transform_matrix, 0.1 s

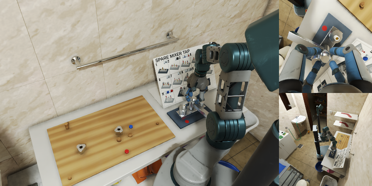R 181 -428 129, 0 0 -100, 73 -68 0, 41, tips 0 -30 157, 30 0 158, 0 30 158, -29 0 158. Base. Camera 55 463 916, 34 -66 -67, -88 -47 2
matrix: 0.681 0.732 0.001 0.181 0.732 -0.681 0.000 -0.428 0.001 0.001 -1.000 0.129; gripper: 0.041; thumb: 0.000 -0.030 0.157; index: 0.030 0.000 0.158; middle: 0.000 0.030 0.158; ring: -0.029 0.000 0.158
base: 0.000 0.000 0.000

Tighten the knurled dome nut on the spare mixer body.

matrix: 0.258 0.966 0.001 0.181 0.966 -0.258 0.000 -0.429 0.001 0.001 -1.000 0.129; thumb: 0.000 -0.029 0.157; index: 0.029 0.000 0.158; middle: 0.000 0.030 0.157; ring: -0.030 0.000 0.157
